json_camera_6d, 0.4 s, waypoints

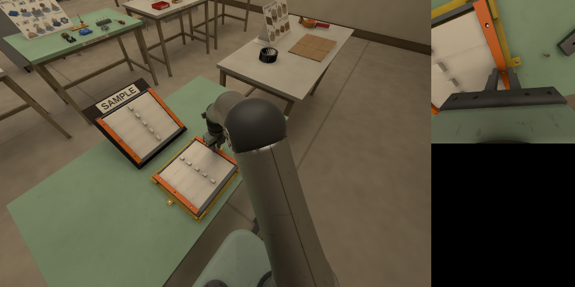R 2 21 804, 0 59 80, 77 -51 38, 22. Base. Camera 712, 0 -59 -81
{"arm": {"position": [0.002, 0.021, 0.804], "rotation": [-0.636, -0.622, 0.457, 0.771, -0.511, 0.379], "gripper": 0.022}, "base": [0.000, 0.000, 0.000]}

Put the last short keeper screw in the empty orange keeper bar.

{"arm": {"position": [0.005, 0.015, 0.801], "rotation": [-0.636, -0.633, 0.442, 0.771, -0.514, 0.375], "gripper": 0.028}, "base": [0.000, 0.000, 0.000]}
